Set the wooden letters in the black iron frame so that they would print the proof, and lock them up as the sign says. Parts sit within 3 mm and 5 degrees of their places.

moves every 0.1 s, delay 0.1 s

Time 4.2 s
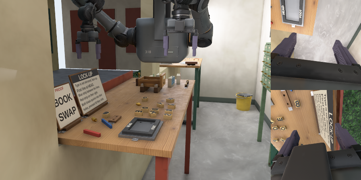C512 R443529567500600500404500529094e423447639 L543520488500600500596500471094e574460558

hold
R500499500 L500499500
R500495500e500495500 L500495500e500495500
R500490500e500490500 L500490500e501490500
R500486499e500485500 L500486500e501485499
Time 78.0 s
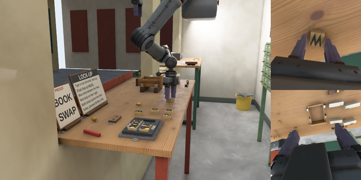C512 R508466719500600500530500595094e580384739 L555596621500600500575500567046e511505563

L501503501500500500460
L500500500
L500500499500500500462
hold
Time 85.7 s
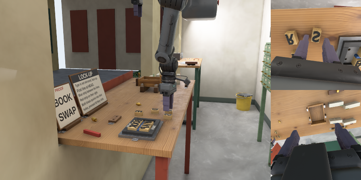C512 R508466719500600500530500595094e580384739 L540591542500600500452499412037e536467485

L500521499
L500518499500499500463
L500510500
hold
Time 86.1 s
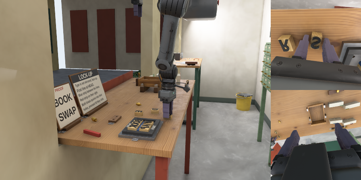C512 R508466719500600500530500595094e580384739 L541598542500600500453500412037e536472487

hold
L500500500
hold
L500498500
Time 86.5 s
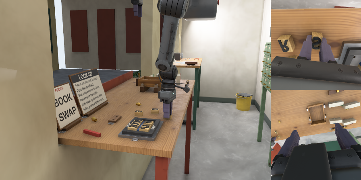C512 R508466719500600500530500595094e580384739 L540598542500600500453499412023e536473487

L500486500
L500474499500502500500
L498473497500508500500
L496479495500516500500
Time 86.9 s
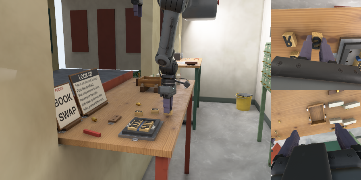C512 R508466719500600500530500595094e580384739 L540591542500600500451500413023e536468485

L493489491500527500500
L490497488500537500500
L489500487500542500500
L489501486500543500500
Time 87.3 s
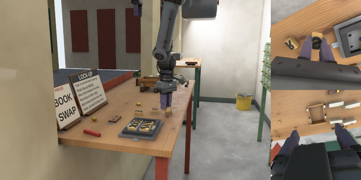C512 R508466719500600500530500595094e580384739 L537587538500600500417500444023e536461483

L490501486500543500500
L490500487500543500500
L489500486500543500500
L489501486500543500500
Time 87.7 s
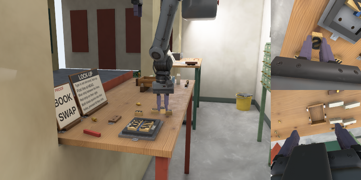C512 R508466719500600500530500595094e580384739 L532587532500600500400500507023e536458482

L489501486500543500500
L489500486500543500500
L489500486500543500500
L489500487500543500500
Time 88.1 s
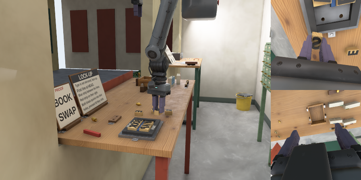C512 R508466719500600500530500595094e580384739 L527587526500600500426500567023e536455482

L490500487500543500500
L490500486500543500500
L490500486500543500500
L489501487500542500500
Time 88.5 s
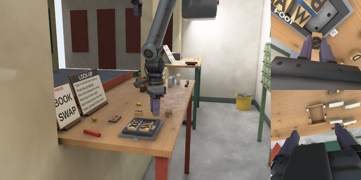C512 R508466719500600500530500595094e580384739 L522587520501600500483500598023e536453481

L491501490500534500500
L494500492500524501500
L497500496500513500500
L500500499500504500500
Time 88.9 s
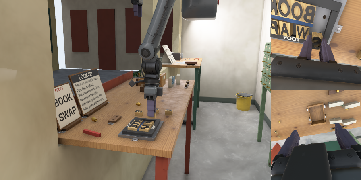C512 R508466719500600500530500595094e580384739 L519587515500600500528500596023e536452481

hold
hold
L501506503
L501511505
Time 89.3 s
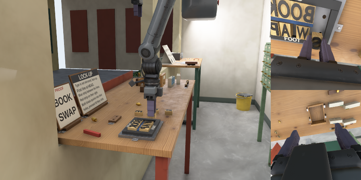C512 R508466719500600500530500595094e580384739 L519588516500600500529500596023e536452481

L500510504
L497506502
L496504501
L497503501
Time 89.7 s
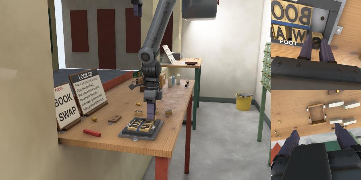C512 R508466719500600500530500595094e580384739 L518592517500600500529500596023e535456482

L499504500
L500506500
L502505499
L502504498
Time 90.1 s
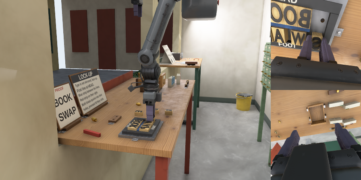C512 R508466719500600500530500595094e580384739 L518594517500600500529500596023e535458483

L501502496
L500502495
L499501493
L499501493
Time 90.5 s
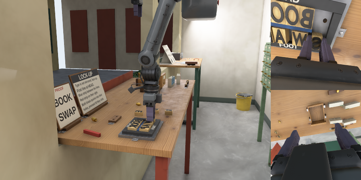C512 R508466719500600500530500595094e580384739 L518595516500600500529500596023e535458483

L499501493
L499501494
L499500496
L500500498
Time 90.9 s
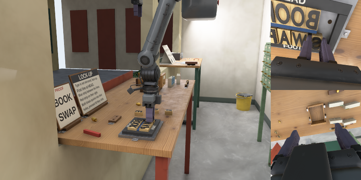C512 R508466719500600500530500595094e580384739 L517595513500600500529500596023e535458483

hold
hold
L500500500500500499510
L500500500500500499504
L501495500
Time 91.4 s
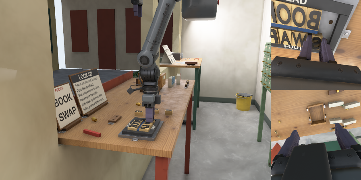C512 R508466719500600500530500595094e580384739 L517595513501600500529500596023e535458483

L501487500
L500486503
L501492509
L504498517
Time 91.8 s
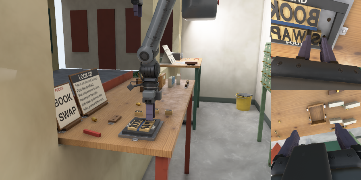C512 R508466719500600500530500595094e580384739 L518591514501600500529500596027e535455482

L505501523
L504503520
L502504510
L501506502
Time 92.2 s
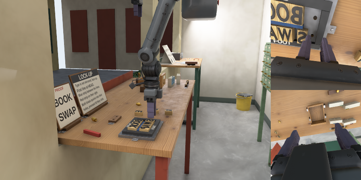C512 R508466719500600500530500595094e580384739 L519591522501600500529500596027e535457483

L500509499e496506503
L500508498e496503502
L498504497
L499502494
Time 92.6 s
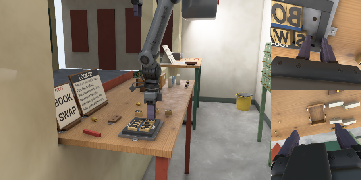C512 R508466719500600500530500595094e580384739 L519594521501600500529500596027e533460484

L499501493
L498500493
L498500494
L499500496
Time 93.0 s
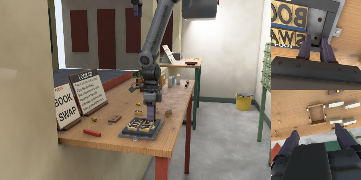C512 R508466719500600500530500595094e580384739 L519595519501600500529500596027e534459484

hold
hold
L501499502
L501498504
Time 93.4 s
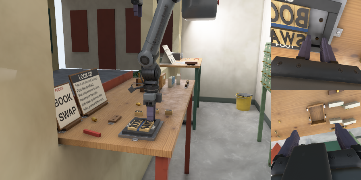C512 R508466719500600500530500595094e580384739 L519595518501600500529500596026e534459484

L501493504
L499487502
L495484498500501500500
L489484494500502500503
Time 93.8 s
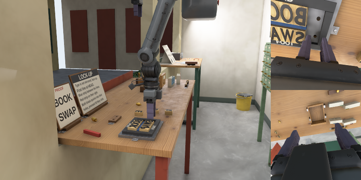C512 R508466719500600500530500595094e580384739 L518591519501600500529500596027e534457483

L474490489500504500500
L459497483500505500500
L452501480500506500500
L451502479500507500500
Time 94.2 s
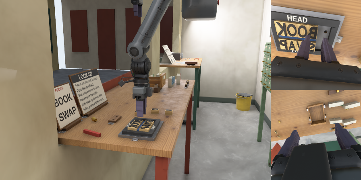C512 R508466719500600500530500595094e580384739 L505587514500600500535500594030e533454483

L450502479500507500500
L450502479500507500500
L450502479500507500500
L451502479500507500500
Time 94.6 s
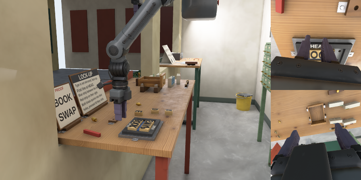C512 R508466719500600500530500595094e580384739 L483588505501600500545499589030e528460487

L451502479499507501500
L453502479499507501500
L462501483500506500500
L473501488500504500500
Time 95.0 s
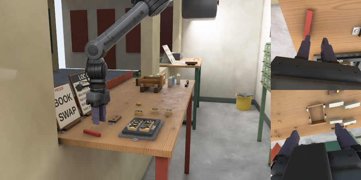C512 R508466719500600500530500595094e580384738 L461589496500600501555499584030e518469496

L487501493
hold
L500500499
hold
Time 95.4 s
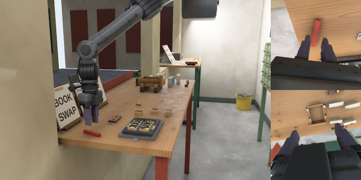C512 R508466719500600500530500595094e580384738 L456589494501600501557499582030e513473502

L499501500
L500511499
L500521498500501500500
L500524500
L499521500499501500470
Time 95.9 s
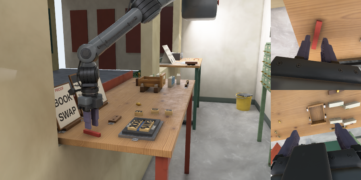C512 R508466719500600500530500595094e580384739 L456594493501600501557499582030e511476505

L500512500
L500504500
hold
hold
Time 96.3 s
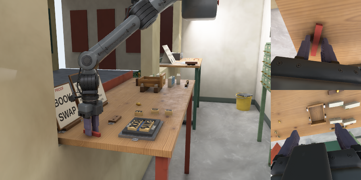C512 R508466719500600500530500595094e580384739 L456600494501600500558500582030e509481511

hold
hold
hold
L500498500
L500487500
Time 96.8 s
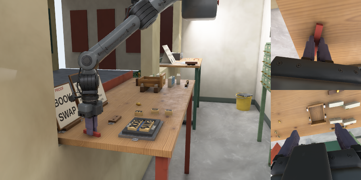C512 R508466719500600500530500595094e580384739 L456600494501600500558500582013e509481511

L502475500500499500500
L509473503501498500500
L520480509501497500500
L535490517500495500500
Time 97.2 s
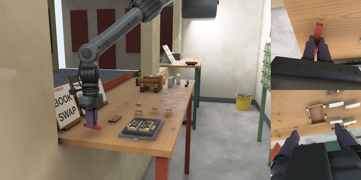C512 R508466719500600500530500595094e580384739 L457591494500600500557500582013e514473501

L546497522500492500500
L551501525501492500500
L551501525501492500500
L551501525501492500500
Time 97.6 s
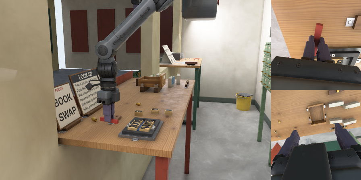C512 R508466719500600500530500595094e580384739 L476589502500600499548501588013e525464489

L552501525501492500500
L552501525500492499500
L549501524500492499500
L539501519501493500500
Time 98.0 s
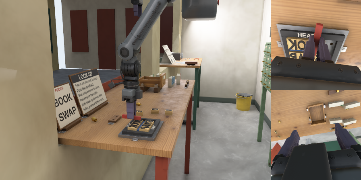C512 R508466719500600500530500595094e580384739 L499589513500600499536500593013e532458484

L528500513501495500500
L514500507500498500500
hold
hold
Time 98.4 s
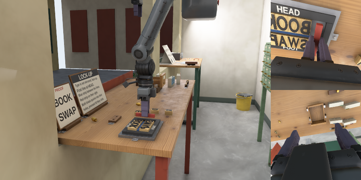C512 R508466719500600500530500595094e580384739 L512589519500600500529500596013e534456483

hold
hold
L499504500501500502500
L499508500501500505500
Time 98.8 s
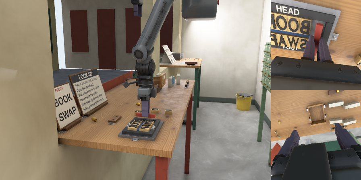C512 R508466719500600500530500595094e580384739 L512589519500600500529500596013e534456483

L499509500501500506500
L499508501502500505500
L500506500501500503500
L500504499
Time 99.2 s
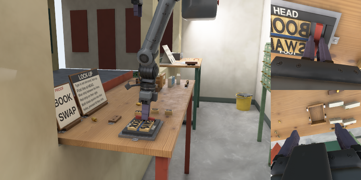C512 R508466719500600500530500595094e580384739 L512593519492600503529500596013e535458483

L501502499
L502501499
L502502500500500498500
L501503500499500495500
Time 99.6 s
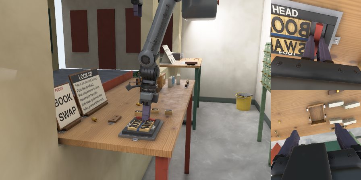C512 R508466719500600500530500595094e580384739 L512594519492600502529500596013e535458483

L500504500498500494500
L499505500498500495500
L499505501499500497500
L499503501
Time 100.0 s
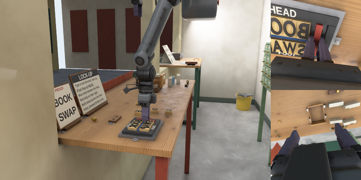C512 R508466719500600500530500595094e580384739 L512596519500600500529500596013e533461484

L500502500
hold
L500500500
hold
L500500500500500500510
L500500500500500500503
